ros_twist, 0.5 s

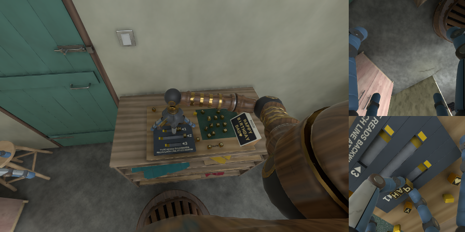R 545 -139 62, 0 0 -100, 98 -18 0, 18, tips 0 -18 179, 130 0 170, 0 19 179, -131 0 170. L 366 555 300, 0 0 -100, 0 -100 0, 195, tips 0 110 179, 110 0 179, 0 -110 179, -110 0 179. Base. Head -16 55. Camera 104 -18 846, 55 -16 -82, -28 -96 0

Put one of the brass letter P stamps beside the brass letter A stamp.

right_twist: {linear: {x: 0.000, y: -0.005, z: -0.010}, angular: {x: 0.00, y: 0.00, z: 0.00}}
right_gripper: {position: 0.003}
right_thumb: {thumb_x: 0.000, thumb_y: 0.000, thumb_z: 0.000}
right_index: {index_x: 0.000, index_y: 0.000, index_z: 0.000}
right_middle: {middle_x: 0.000, middle_y: 0.000, middle_z: 0.000}
right_ring: {ring_x: 0.000, ring_y: 0.000, ring_z: 0.000}
left_twist: {linear: {x: 0.000, y: 0.000, z: 0.000}, angular: {x: 0.00, y: 0.00, z: 0.00}}
left_gripper: {position: 0.195}
left_thumb: {thumb_x: 0.000, thumb_y: 0.000, thumb_z: 0.000}
left_index: {index_x: 0.000, index_y: 0.000, index_z: 0.000}
left_middle: {middle_x: 0.000, middle_y: 0.000, middle_z: 0.000}
left_ring: {ring_x: 0.000, ring_y: 0.000, ring_z: 0.000}
cmd_vel: {linear: {x: 0.000, y: 0.000}, angular: {z: 0.000}}
head: {pan: 0.00, tilt: 0.00}
